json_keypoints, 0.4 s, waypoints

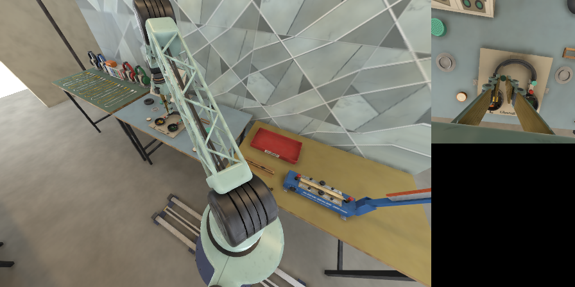R 851 -501 91, -2 0 -100, -100 1 2, 17. Base. Camera 21 143 792, 34 -57 -75, -86 -52 0
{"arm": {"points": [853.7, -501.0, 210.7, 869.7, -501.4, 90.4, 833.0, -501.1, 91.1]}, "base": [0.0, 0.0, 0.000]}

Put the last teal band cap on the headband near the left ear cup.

{"arm": {"points": [877.8, -488.5, 193.4, 894.7, -488.5, 73.3, 860.7, -488.3, 73.4]}}
